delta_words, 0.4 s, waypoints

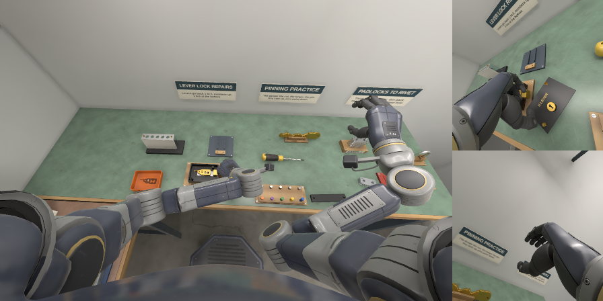R 382 385 357, 9 64 76, 7 -77 64, 50, tips 15 14 124, 21 79 126, 4 79 125, -12 80 122, -28 82 109. L 17 679 296, -7 100 1, 46 4 -89, 24, tips 16 -19 106, 17 -72 107, 7 -44 74, -10 -40 66, -21 -39 59. Base. Head 3 58. Camera 739, 0 85 53, 100 0 0

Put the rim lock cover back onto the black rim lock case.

R right 1 away 1 tipaway 0t500500500i500500500m500500500r500500500l500500499 L right 35 down 7 near 9 ccw 8 tipleft 1 close 3t500498500i500501500m499500500r499500500l500500500
